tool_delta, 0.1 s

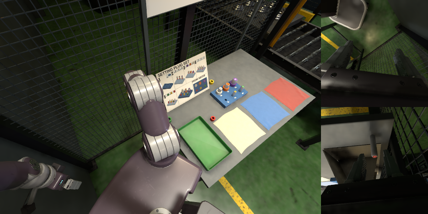R -82 820 636, 40 85 35, -65 0 76, 40. L -380 644 58, -1 100 0, -95 -1 30, 94. Base. Head -57 57. Camera 906, 0 84 54, 100 0 0

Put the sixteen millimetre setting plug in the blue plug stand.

R499500527500500500500 L500500500 B500500500
